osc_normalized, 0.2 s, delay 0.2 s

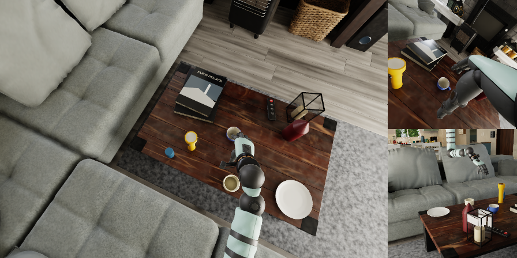R 343 -273 697, 14 1 -99, 74 -66 10, 96, tips 15 -12 123, 26 105 124, 5 106 125, -16 106 122, -40 102 103. Base. Camera 249 -27 1450, 32 -17 -93, -47 -88 0

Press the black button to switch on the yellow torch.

[0.000, 0.000, 0.000, 0.000, 0.000, 0.000, -1.00, 0.000, 0.000, 0.000, 0.000, 0.000, 0.000, 0.000, 0.000, 0.000, 0.000, 0.000, 0.000, 0.000, 0.000, 0.000, -0.011, -0.171, 0.080]
